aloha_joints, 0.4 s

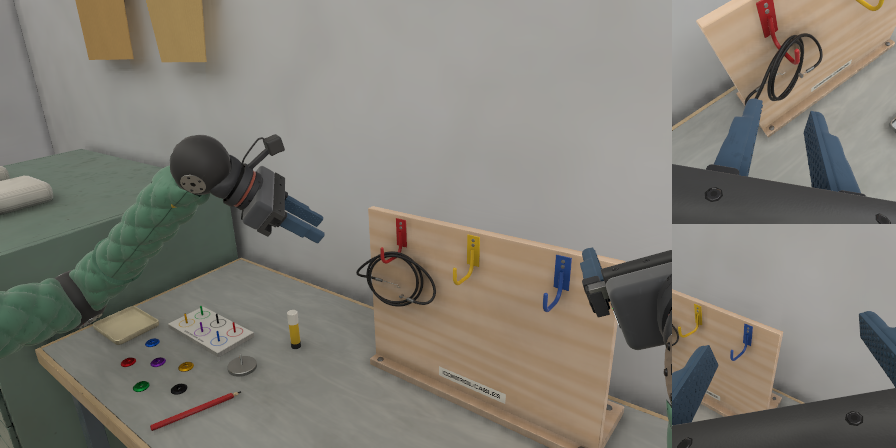R joints 40 34 6 124 -117 72 -20, 747 -335 1313, 84 54 -7, 53 -76 38, 110. L joints 60 45 -35 127 -126 88 16, 746 183 1191, 73 -30 -62, -56 -78 -27, 34. Torso joints 640. Camera 282 -494 1508, 56 75 -36, 78 -62 -7
[1.048, 0.789, -0.617, 2.217, -2.193, 1.538, 0.286, 0.31, 0.706, 0.593, 0.113, 2.172, -2.049, 1.258, -0.354, 1.00, 0.640]

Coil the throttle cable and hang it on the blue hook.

[1.166, 0.692, -0.794, 2.065, -2.275, 1.727, 0.244, 0.31, 0.706, 0.595, 0.115, 2.173, -2.046, 1.259, -0.353, 1.00, 0.640]
